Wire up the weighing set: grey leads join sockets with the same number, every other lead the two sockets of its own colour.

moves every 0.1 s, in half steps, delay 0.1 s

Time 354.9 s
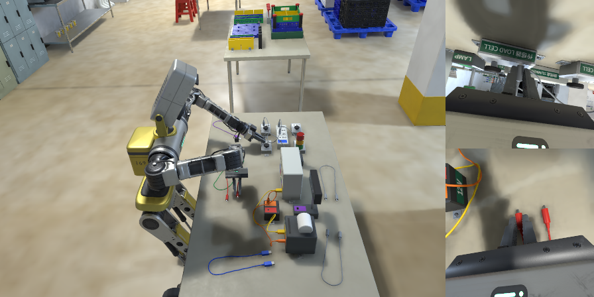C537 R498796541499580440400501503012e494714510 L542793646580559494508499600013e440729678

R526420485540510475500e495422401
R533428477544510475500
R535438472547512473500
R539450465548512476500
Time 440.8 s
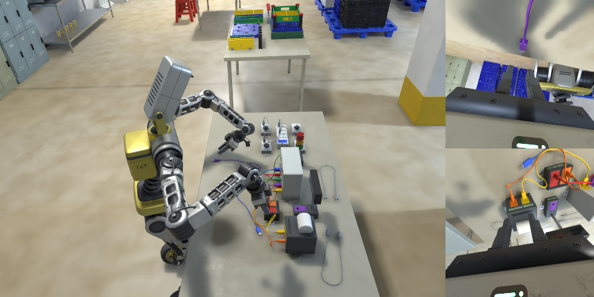C537 R527746470532594509502490599034e451714428 L476785616426567506492500400026e463721653

L485540501500490500500
L482550503500486500500
L485550501500486500500
L487546500500490500500
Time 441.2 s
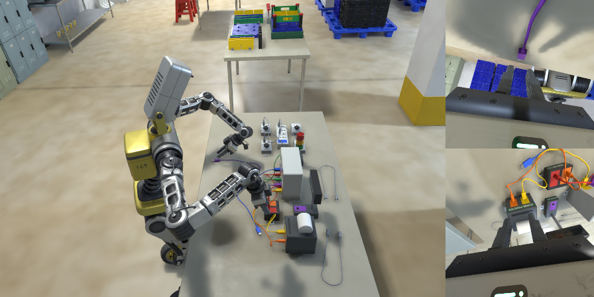C537 R527746470532594509502490599034e451714428 L473792616426567501499500400026e461725654

L491540501500494500500e496516501
L496532501e499510497
L498522499e499508497
Le501504498
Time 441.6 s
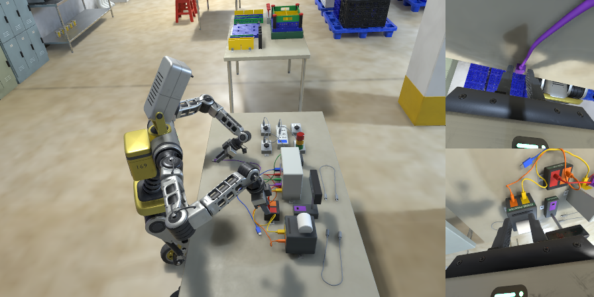C537 R527746470532594509502490599034e451714428 L471801617426567497504500400026e460730654

hold
hold
L500504500500500500474
hold
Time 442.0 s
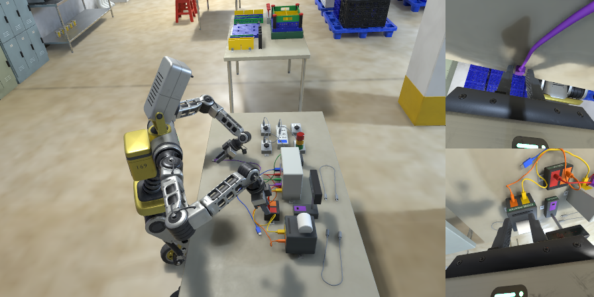C537 R527746470532594509502490599034e451714428 L471801617425567497504500400026e460730654

hold
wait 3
L503482497
L507462492500498500500
L505444472500484500500
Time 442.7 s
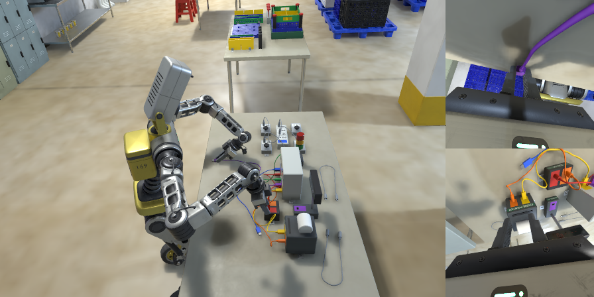C537 R527746470532594509502490599034e451714428 L471801617425566497504501400016e460730654

L501438448501470498500e491470516
L498444430501458498500e491472516
L495456420500454500500e492484512
L494462418499454502500e489490513
